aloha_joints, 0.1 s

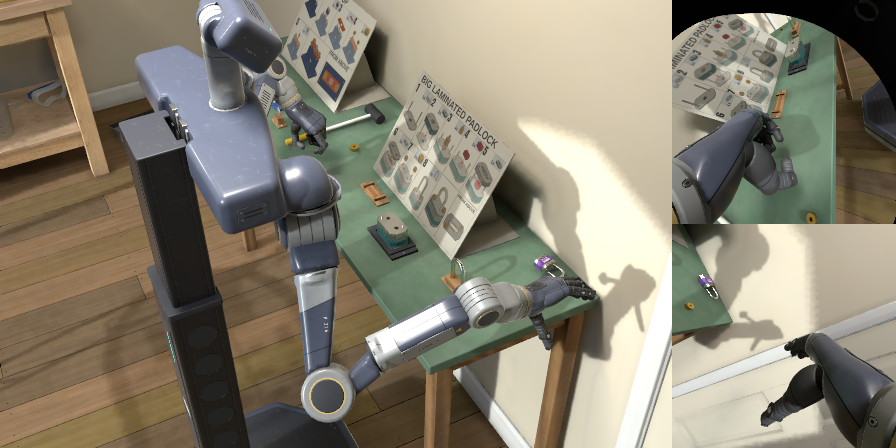R joints 101 43 -79 105 57 -45 -41, 496 -433 184, 50 -29 -82, 84 39 37, 96, tips 15 -12 123, 21 106 124, 4 106 125, -13 107 122, -28 104 102. L joints 74 30 -24 84 52 -115 -88, 347 439 82, 0 0 -100, -57 82 0, 15, tips 17 -26 106, 17 -68 108, 6 -43 75, -10 -40 66, -21 -39 59. Torso joints 661. Base. Camera -298 -1254 1346, 30 71 -64, 90 -42 -5
[1.287, 0.520, -0.412, 1.470, 0.915, -2.008, -1.527, 0.15, 0.017, -0.026, 0.106, 0.017, -0.068, 0.108, 0.006, -0.043, 0.075, -0.010, -0.040, 0.066, -0.021, -0.039, 0.059, 1.769, 0.751, -1.380, 1.840, 0.987, -0.784, -0.716, 1.00, 0.015, -0.012, 0.123, 0.021, 0.106, 0.124, 0.004, 0.106, 0.125, -0.013, 0.107, 0.122, -0.028, 0.104, 0.102, 0.661, 0.000, 0.000, 0.000]

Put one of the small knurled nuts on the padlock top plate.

[1.367, 0.695, -0.525, 1.210, 0.993, -2.010, -1.748, 0.16, 0.017, -0.026, 0.106, 0.017, -0.069, 0.108, 0.007, -0.044, 0.074, -0.010, -0.040, 0.066, -0.021, -0.039, 0.059, 1.767, 0.753, -1.378, 1.841, 0.986, -0.786, -0.713, 1.00, 0.015, -0.012, 0.123, 0.021, 0.106, 0.124, 0.004, 0.106, 0.125, -0.013, 0.107, 0.122, -0.028, 0.104, 0.102, 0.660, 0.000, 0.000, 0.000]
